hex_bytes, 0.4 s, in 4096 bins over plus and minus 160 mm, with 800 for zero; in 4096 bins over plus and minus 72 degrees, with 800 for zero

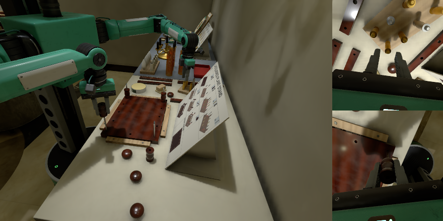R -221 387 518, 0 100 0, -94 0 -34, 27. L 136 417 927, 0 100 -1, 28 -1 -96, 32. Base. Camera 514, 3 58 81, 100 -5 0

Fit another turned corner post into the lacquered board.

7FC8008B4800800800FFF800800800800800800B5E800800800
